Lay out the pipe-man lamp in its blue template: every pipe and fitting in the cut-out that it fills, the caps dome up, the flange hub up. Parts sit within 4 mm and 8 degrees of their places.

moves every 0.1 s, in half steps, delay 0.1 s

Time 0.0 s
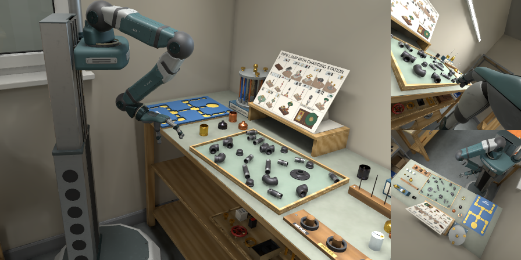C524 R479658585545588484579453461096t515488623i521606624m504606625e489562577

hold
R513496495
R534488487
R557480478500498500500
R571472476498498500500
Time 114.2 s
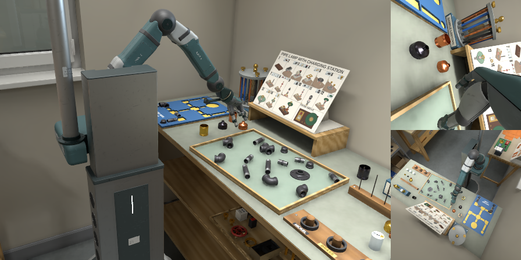C524 R560660640537589473557500582051t515502625i515592626m506543574e472547604

R569498445503516500500
R560500453503514500500
R548500461501512502500
R527498476
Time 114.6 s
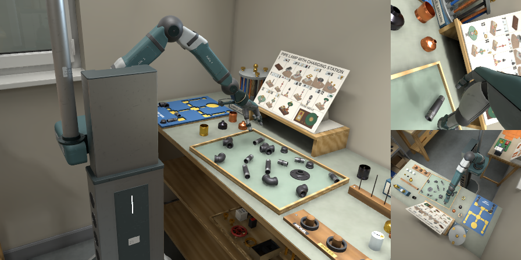C524 R575660628532590471567500574051t515502625i515592626m506543574e479552600

hold
R502500499
R500500500
R500504500
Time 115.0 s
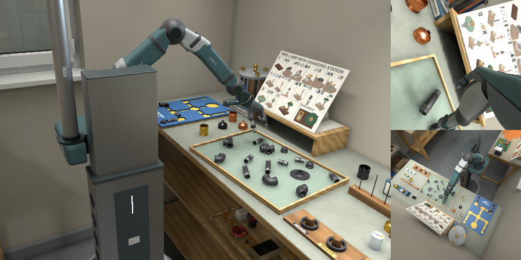C524 R579660625531590470569500572051t515502625i515592626m506543574e481554599

R497524497
R496546495
R497558497
R499554498
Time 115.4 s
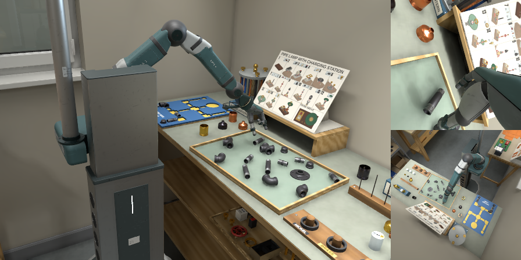C524 R578665625531590470569500572051t515502625i515592626m506543574e483556600

R499544498
R500532500
R500518500
R498506501
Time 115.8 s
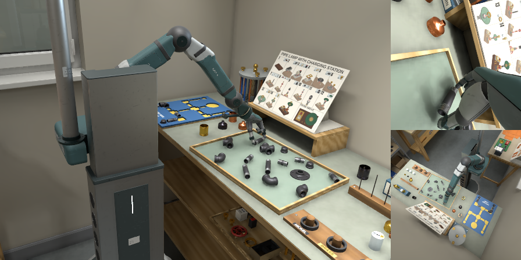C524 R578675625531590470569500572051t515502625i515592626m506543574e487561601

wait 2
R500500500t500504500i500496500
hold
Rt500504500
Rt500504500i500496500
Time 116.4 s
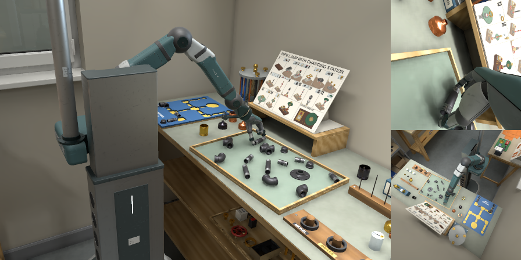C524 R578675625531590470569500572047t515504625i515589626m506543574e487562601

Rt500504500
Rt500504500i500496500
Rt500504500i500496500
Ri500496500
Rt500503500i500496500
Rt500503500m500500499
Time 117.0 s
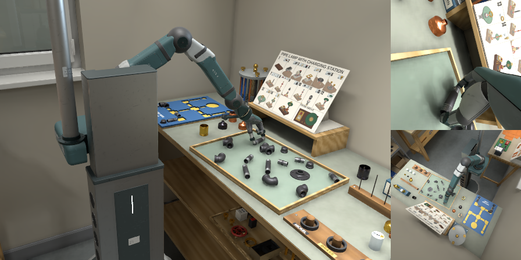C524 R578675625531590470569500572038t515510625i515583626m506543574e487562601

Rt501510499i501490499m501500497
Rt501517498i501484498
Rt501517498i501484498m500500497
Rt501519497i501481497m500500497
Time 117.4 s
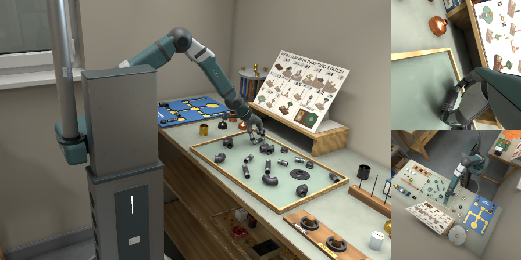C524 R578676625531590470569500572034t515512624i516580625m506543572e487562601

Rm500500497
Rm500500497
Rt501518498m500500497
R500496500
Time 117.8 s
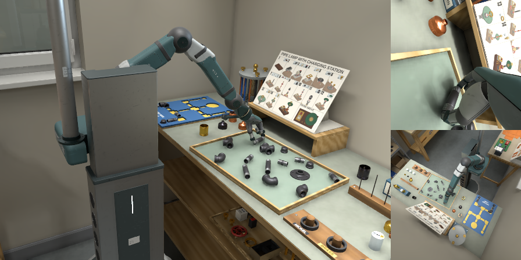C524 R578676625531590470569500572032t515514624i515579625m506543568e487562601

R500480500m500500497
R498460501
R495440504503502500500
R488426511504502502500m500501498
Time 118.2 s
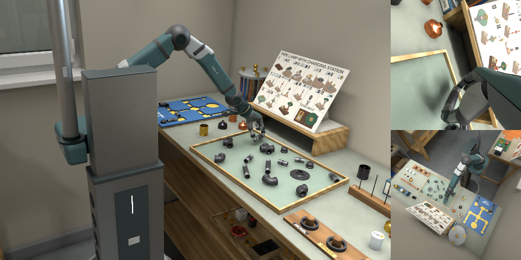C524 R578670625531590470569500572032t515514624i515579625m506543565e485559600

R473418527508502503500
R457422545512504505500
R441442563517506507500
R431468574521508508500
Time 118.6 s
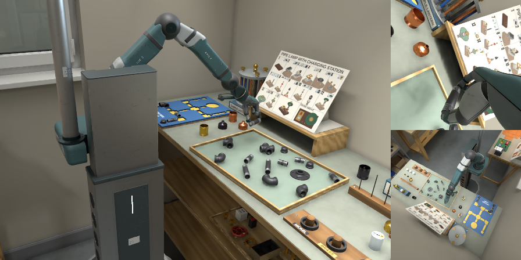C524 R571654632529593476571497570033t515514624i515579625m506544563e476549600

R425486579522508510500
R424496583521508511500
R422498584521506511500
R422500584521506511500
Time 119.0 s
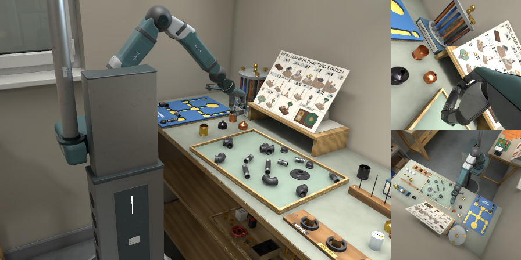C524 R555651649520597489575492565033t515514624i515579625m506544563e467543604

R422498584522506513500
R422500584520506514500
R422500584519504515500
R422500584519504515500
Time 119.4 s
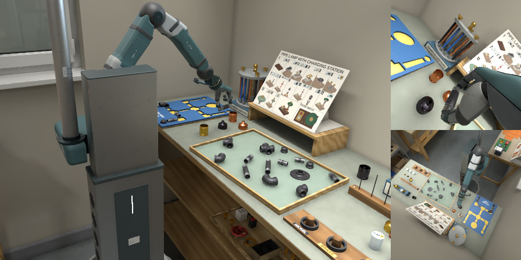C524 R539651667511599503579489560033t515514624i515579625m506544563e461541608

R421500586519504515500
R421500586519504515500
R421500586517504517500t500519497m500501499
R421500583516506518500
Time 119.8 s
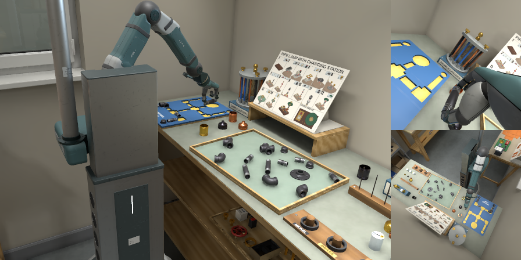C524 R522651684501599516582491556033t515514624i515579625m506544563e456540614

R421500583516506518500
R422500584516504518500
R424500583514504519500
R425502579513504518500
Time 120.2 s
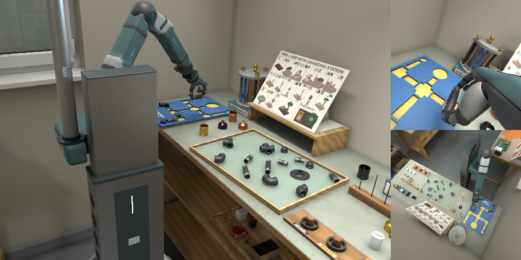C524 R506651702488596527585496553033t514514624i515579625m506545562e451541620

R433512569512504516500
R445524559509504513500
R463538540506502510500
R477544523504502505500
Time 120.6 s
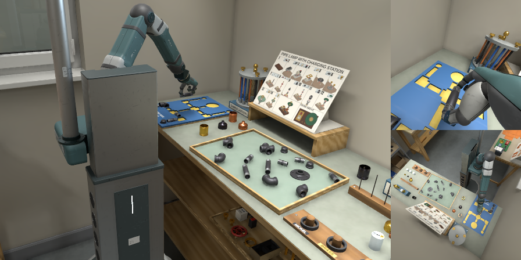C524 R493655716479592534587502550033t514514624i515579625m506545562e448544627

R489530509
hold
R497500500500500500500
hold
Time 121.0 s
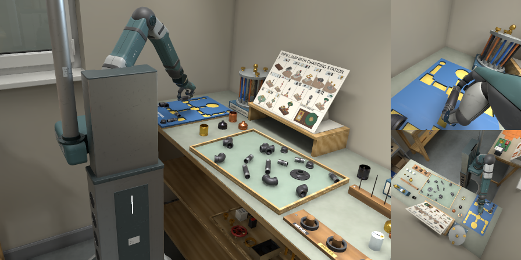C524 R491660718477591535587502550033t514514624i515579625m506545562e449548631

hold
hold
R500524500503502500500
R500550500504504502500
R500560500
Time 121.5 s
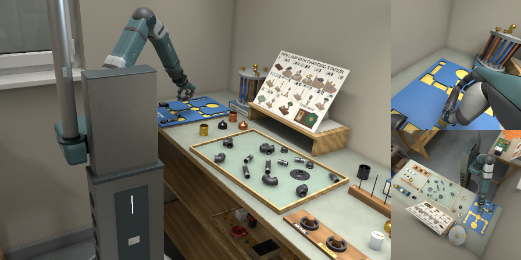C524 R491662717477591536587502549033t514514624i515579625m506545562e450549632

R500550500
R499538498
R499528498
hold
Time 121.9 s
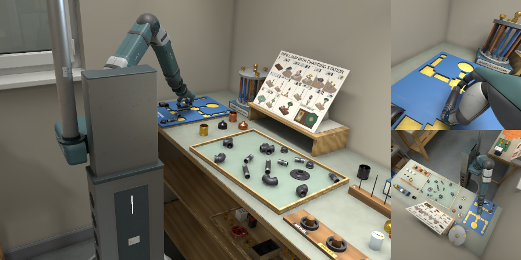C524 R490673718477590537588502548033t514514624i515579625m506545562e453555637

R502504499t503518498
R502500499
hold
hold
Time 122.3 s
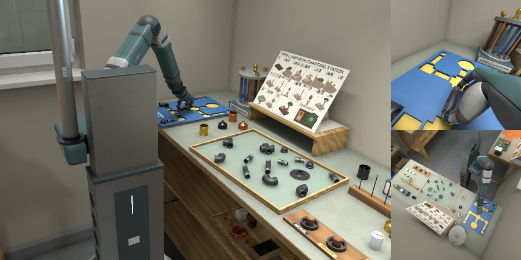C524 R490675717477590537588502548033t515514624i515579625m506545562e453556638

R500498500
R501498502
hold
R500498500t500519498
hold
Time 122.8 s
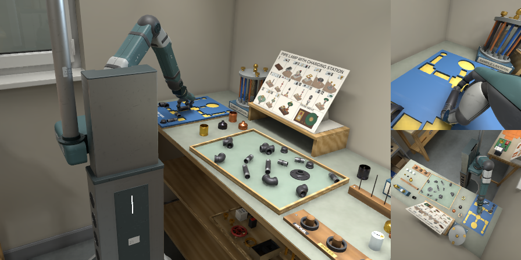C524 R491675718477590537588502548033t516514624i515579625m506545562e453556638

hold
R500500500t501514498i502486498
Rt501505500i501495500
Rt501499500i500501500
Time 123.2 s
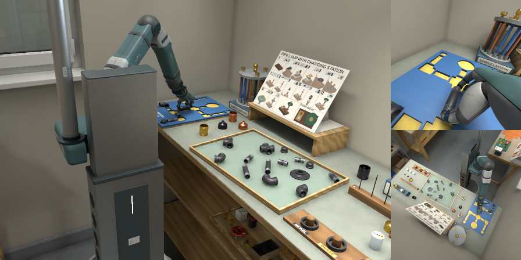C524 R491675718477590537588502548033t515514624i515579625m506545562e453556638

R500498500t500497500i499503500
Rt500496500i499505500
Rt500489500i499512500m500499505
Rt500489500i500513500m500498507
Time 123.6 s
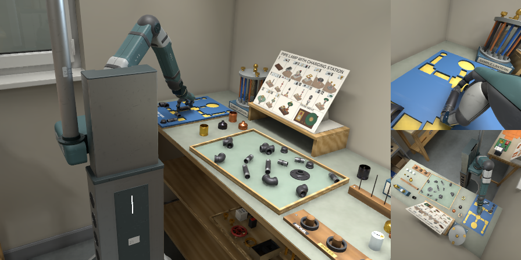C524 R491674718477590537588502548039t515510624i515582625m506545562e453556638

Rt501493500m500499508
Rt501499500i501501500m500500506
Rt500502500m500500505
Ri500497500
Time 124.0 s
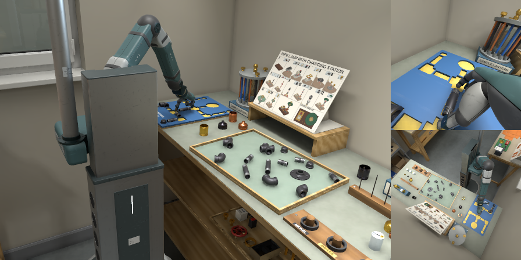C524 R491674718477590537588502548054t515500624i515594625m506544571e453556638

hold
hold
R500498500
hold
hold
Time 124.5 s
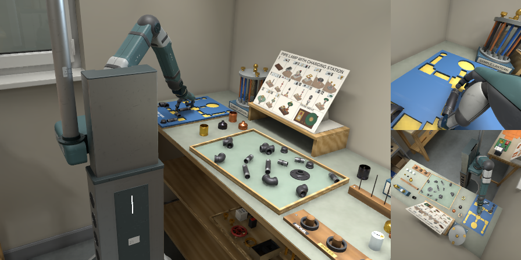C524 R491674718477590537588502548051t515502624i515592625m506543574e453556638

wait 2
R500472500t500512500i500487500
R502444496
R510432475497500497500t500511500i500487500
R522440452496500495500t500509500i500495500
